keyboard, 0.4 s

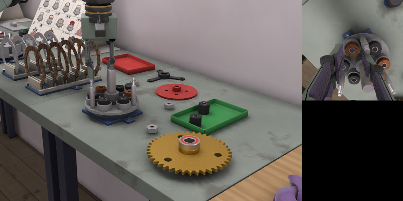R -122 324 975, 0 100 0, 99 0 15, 33. Base. Camera 417, 1 38 93, 100 -1 0

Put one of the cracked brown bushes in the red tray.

> f11
